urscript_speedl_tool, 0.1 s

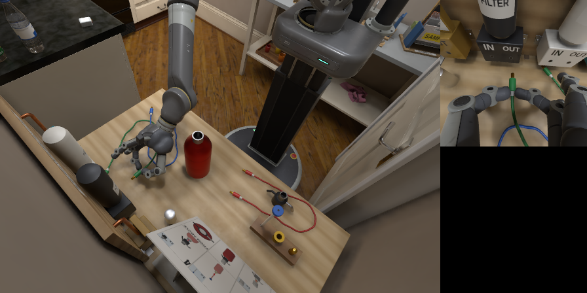R -213 721 350, -48 70 -53, -76 -2 65, 6, tips 0 -18 160, 30 95 176, 0 12 161, -30 105 172. Camera 792, 7 84 54, 100 -8 0

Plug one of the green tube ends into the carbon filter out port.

speedl(in_tool([0.037, -0.012, 0.099, 0.03, 0.02, 0.02]), a=5)
rq_move(255)
set_thumb([0.000, 0.000, 0.000])
set_index([0.000, 0.000, 0.000])
set_middle([0.000, 0.000, 0.000])
set_ring([0.000, 0.000, 0.000])
